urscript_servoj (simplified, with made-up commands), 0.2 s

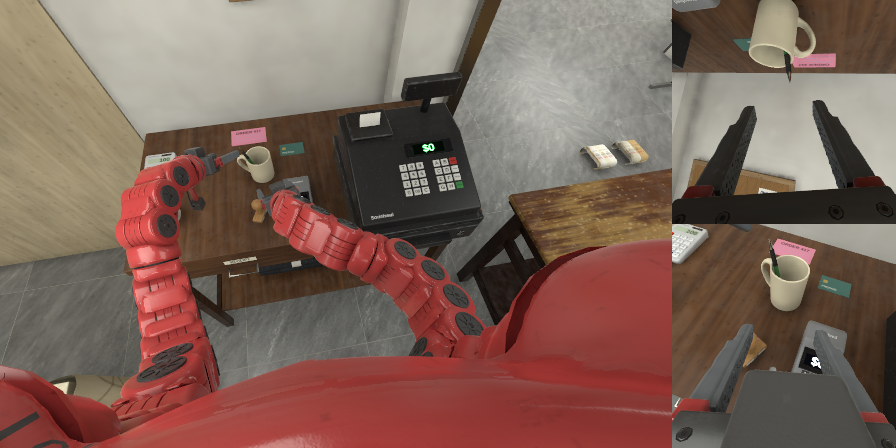R joints -47 3 29 27 22 -23 48, 656 62 173, 78 22 -58, 28 -96 1, 62. L joints 5 10 10 23 43 -24 -8, 755 179 213, 75 -31 -58, 23 95 -21, 58. Torso joints 883. Camera 150 -11 832, 49 -9 -87, -18 -98 0
right: servoj([-0.8226, 0.0478, 0.5116, 0.4692, 0.3862, -0.4003, 0.8358])
right: rq_move(56)
left: servoj([0.0892, 0.1737, 0.1781, 0.4079, 0.7528, -0.4222, -0.1358])
left: rq_move(71)
set_torso([0.883])

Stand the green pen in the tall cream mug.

halt
